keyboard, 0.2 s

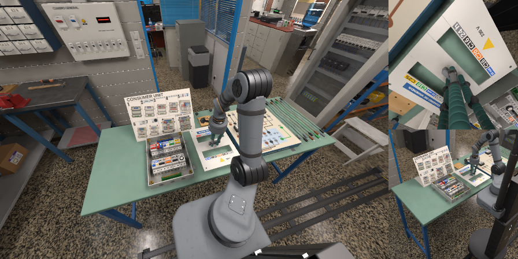R 126 673 506, -1 100 0, 29 0 -96, 25. Base. Camera 736, 0 73 68, 100 0 0

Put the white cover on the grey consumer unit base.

> a20 r18 s6 x14
